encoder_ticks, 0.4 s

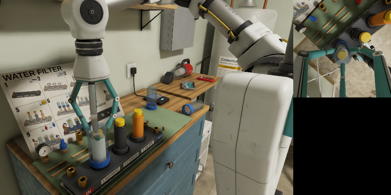R joints 131 3 -109 98 -53 72 54, 363 150 158, 0 0 -100, -89 -47 0, 49, tips 0 -30 199, 27 14 199, -27 18 199. Torso joints 322. Base. Camera -37 363 433, 66 -65 -38, -70 -71 2
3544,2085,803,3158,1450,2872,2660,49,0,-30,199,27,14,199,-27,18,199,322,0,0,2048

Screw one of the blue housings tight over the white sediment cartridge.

3665,2046,677,3178,1601,2767,3290,34,0,-16,195,8,6,194,-12,4,195,322,0,0,2048
